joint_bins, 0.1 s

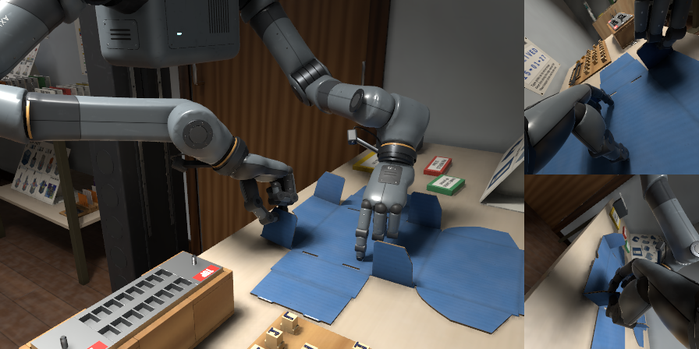R joints -15 56 -36 134 30 -36 -33, 389 -137 51, 42 -1 -91, 22 97 9, 0, tips 16 40 107, 24 53 109, 6 45 62, -14 43 56. L joints 32 14 -43 82 54 -65 -37, 530 -56 17, -1 0 -100, -15 99 0, 56, tips 16 2 123, 28 -97 124, 6 -44 75, -13 -40 67. Torso joints 717. Base. Camera 718 -705 376, -51 79 -34, 84 54 -1

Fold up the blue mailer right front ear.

136 129 127 125 135 125 128 0 128 130 126 128 127 126 128 128 128 128 128 128 128 128 128 127 128 128 128 146 128 128 128 128 128 128 128 128 128 128 128 128 128 128 128 128
